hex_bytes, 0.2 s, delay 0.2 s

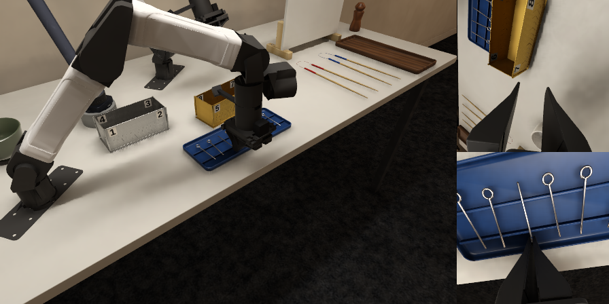R 17 470 580, 3 100 -1, 76 -2 64, 2. L -67 345 873, 35 89 -29, -66 45 60, 35. Camera 489, 0 64 77, 100 0 0

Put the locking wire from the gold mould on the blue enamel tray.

7FD8027F8800800800B3B80080080080080080087C
